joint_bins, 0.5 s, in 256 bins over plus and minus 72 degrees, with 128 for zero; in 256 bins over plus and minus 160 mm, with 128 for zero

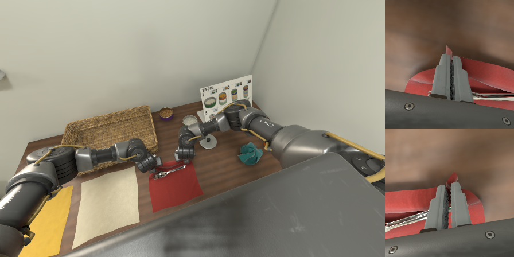R joints 61 12 -107 90 -60 -46 161, 457 -81 61, 31 1 -95, 2 -100 0, 6. L joints 61 14 -107 91 -59 -45 162, 463 97 60, 30 0 -95, 1 -100 0, 2. Torso joints 929. Base. Camera 120 -23 816, 56 -19 -81, -32 -95 0

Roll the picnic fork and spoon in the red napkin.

111 133 137 144 124 89 128 12 112 133 138 144 122 89 130 8 129 128 128 128
